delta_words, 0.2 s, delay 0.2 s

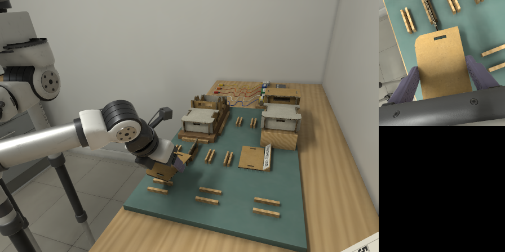R -85 384 516, 26 83 49, 87 1 -49, 76. Base. Camera 481, -3 47 88, 100 7 0

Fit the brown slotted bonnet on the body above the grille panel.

R right 25 up 53 away 78 cw 15 close 4 B500500500
